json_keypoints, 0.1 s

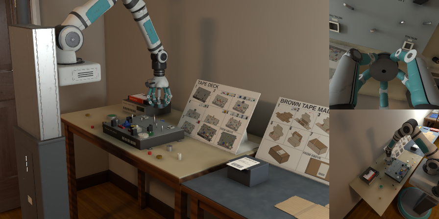R 567 -3 940, 0 0 -100, 63 77 0, 52, tips 0 -34 146, 32 -10 147, 19 27 146, -21 28 146, -32 -10 146. Base. Camera -732 -1683 1484, 60 76 -26, 78 -62 0
{"arm": {"points": [567.2, -3.1, 1060.1, 544.4, -30.6, 940.0, 589.9, 24.8, 940.1], "thumb": [0.0, -33.6, 146.2], "index": [32.3, -10.5, 146.6], "middle": [18.9, 26.6, 146.2], "ring": [-20.8, 28.4, 146.4], "little": [-32.0, -10.1, 146.3]}, "base": [0.0, 0.0, 0.000]}

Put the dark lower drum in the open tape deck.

{"arm": {"points": [533.7, -25.5, 1059.8, 514.9, -46.7, 939.8, 552.2, -4.0, 939.8], "thumb": [0.0, -20.1, 141.0], "index": [13.2, -3.3, 138.6], "middle": [8.6, 12.2, 138.5], "ring": [-8.2, 12.1, 137.9], "little": [-13.0, -5.9, 138.3]}}
